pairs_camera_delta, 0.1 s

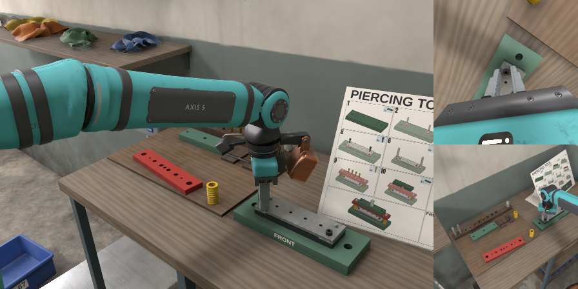R 103 123 881, 6 89 45, 0 -45 89, 22. Base. Camera 572, -6 -89 -45

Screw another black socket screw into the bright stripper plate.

position x=+0 y=-1 z=+0 rotation rx=-0.1 ry=+0.1 rz=+0.0 grip=+5 | base forward=+0 left=+0 turn_left=+0.0
